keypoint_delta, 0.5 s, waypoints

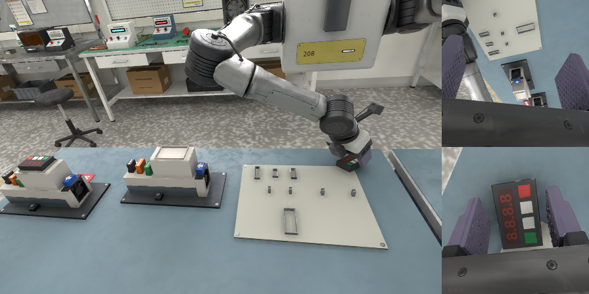R 321 444 526, 47 86 18, 51 -11 -85, 58. L 315 104 316, -8 100 -1, -56 -6 -82, 94. Base. Camera 476, -6 58 81, 99 11 0

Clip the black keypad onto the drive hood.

R502506500513497478486502523 L500500500
